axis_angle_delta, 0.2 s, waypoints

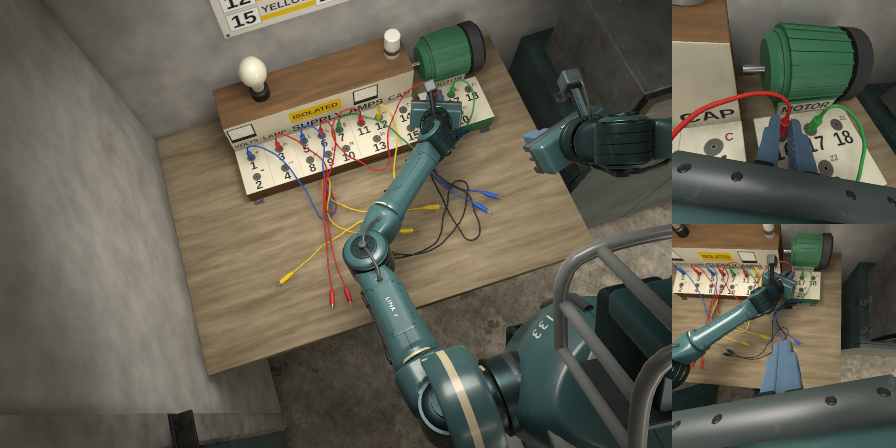R 400 -41 1260, 53 8 -84, 26 -96 7, 0. L 710 -25 938, 78 -33 -54, -39 -92 1, 11. Base. Camera 80 329 2051, 34 -3 -94, -30 -95 -8

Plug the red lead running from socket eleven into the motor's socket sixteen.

right position: 0.1 0.0 0.0; rotation: -0.90 0.16 -0.39 0.2; gripper: 0.0
left position: 0.1 0.1 -0.5; rotation: 0.67 0.60 0.43 0.3; gripper: 0.0
base: 0.0 0.0 0.0
